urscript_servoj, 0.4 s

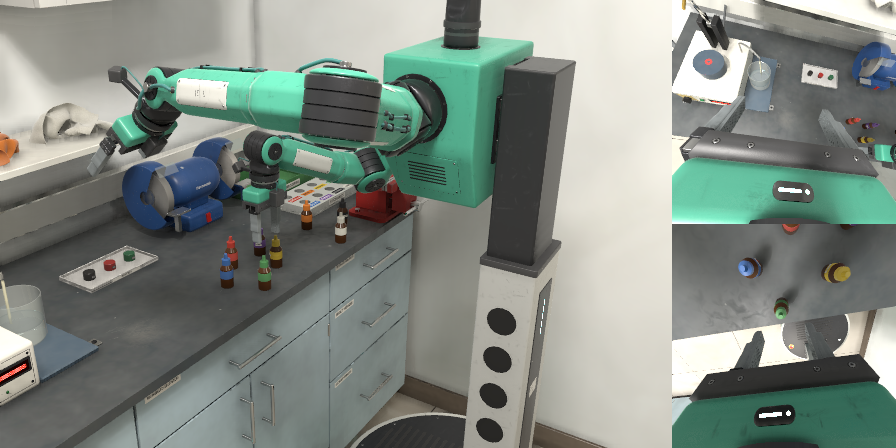R joints 45 -10 -65 89 40 -113 78, 437 178 149, 0 1 -100, 0 -100 -1, 61. L joints 50 115 -49 123 92 -40 19, 472 556 427, 71 -1 -71, -1 -100 1, 110. Torso joints 735. Base. Camera -518 1399 832, 49 -78 -39, -85 -53 1
servoj([0.7862, -0.1785, -1.1424, 1.5591, 0.7038, -1.9746, 1.3674]) # right
rq_move(113) # right
servoj([0.8651, 2.0142, -0.8505, 2.1459, 1.6140, -0.7054, 0.3375]) # left
rq_move(0) # left
set_torso([0.735])
set_base([0.000, 0.000, 0.0000])

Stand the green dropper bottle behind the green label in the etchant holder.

servoj([0.8628, -0.1283, -1.3149, 1.4717, 0.8210, -1.7714, 1.4237]) # right
rq_move(118) # right
servoj([0.8658, 2.0152, -0.8507, 2.1464, 1.6148, -0.7052, 0.3371]) # left
set_base([0.000, 0.000, 0.0004])
